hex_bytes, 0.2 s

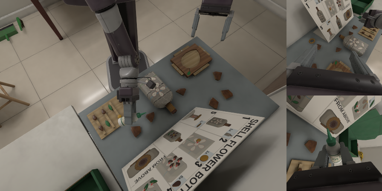R -58 559 138, 1 44 -90, -22 -88 -43, 34. L 231 430 422, -18 60 -78, -92 16 35, 94. Base. Camera 675, -2 92 39, 100 2 0

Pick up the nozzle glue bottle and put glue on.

7408758947AF7A1B26BE6800800800800800800000800800800
